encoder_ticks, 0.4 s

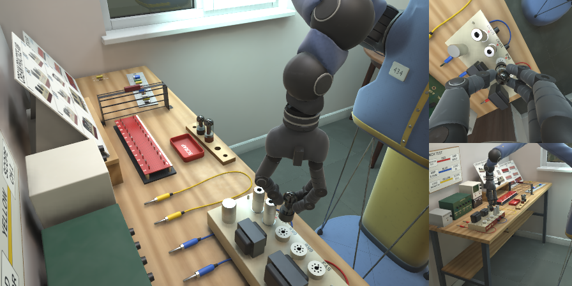R joints 124 2 -113 94 -66 32 36, 718 174 169, 0 1 -100, -82 57 0, 16, tips 0 -19 175, 15 20 177, -15 20 177. Torso joints 585. Base. Camera 1053 538 632, -35 -75 -57, -90 43 -1
3454,2074,764,3113,1297,2409,2458,16,0,-19,175,15,20,177,-15,20,177,585,0,0,2048

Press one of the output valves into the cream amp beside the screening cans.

3439,2074,761,3118,1304,2387,2464,1,0,-2,168,15,5,172,-15,4,171,585,0,0,2048
